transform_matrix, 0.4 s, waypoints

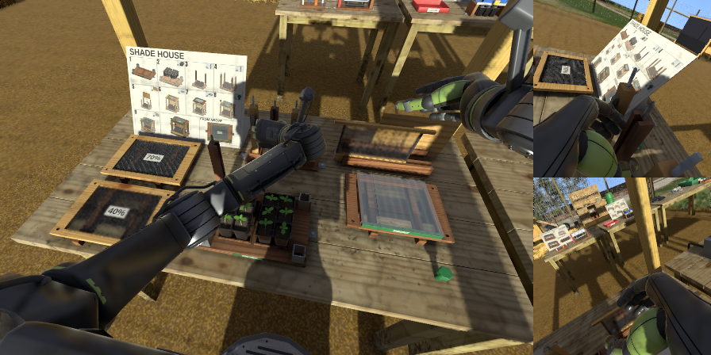R 524 -169 367, 57 58 -58, 71 -70 0, 43, tips 16 18 124, 21 75 125, 4 76 126, -13 76 122, -28 78 109. L 680 105 148, 82 1 -57, 1 -100 0, 41, tips 15 -19 124, 21 -75 126, 4 -75 125, -12 -76 122, -28 -78 109. Base. Head 11 50. Camera 100 13 607, 63 12 -76, 19 -98 0
right matrix: 0.405 0.714 0.571 0.524 0.418 -0.700 0.579 -0.169 0.813 0.004 -0.582 0.367; gripper: 0.043; thumb: 0.016 0.018 0.124; index: 0.021 0.075 0.125; middle: 0.004 0.076 0.126; ring: -0.013 0.076 0.122; little: -0.028 0.078 0.109
left matrix: 0.573 0.011 0.819 0.680 0.007 -1.000 0.009 0.105 0.819 0.001 -0.573 0.148; gripper: 0.041; thumb: 0.015 -0.019 0.124; index: 0.021 -0.075 0.126; middle: 0.004 -0.075 0.125; ring: -0.012 -0.076 0.122; little: -0.028 -0.078 0.109
base: 0.000 0.000 0.000
head: 0.192 0.868

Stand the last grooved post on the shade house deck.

right index: 0.021 0.076 0.125
left matrix: 0.574 0.011 0.819 0.680 0.007 -1.000 0.009 0.105 0.819 0.001 -0.574 0.148; gripper: 0.014; thumb: 0.015 -0.032 0.124; index: 0.021 -0.059 0.125; middle: 0.004 -0.060 0.125; ring: -0.012 -0.060 0.122; little: -0.028 -0.061 0.109
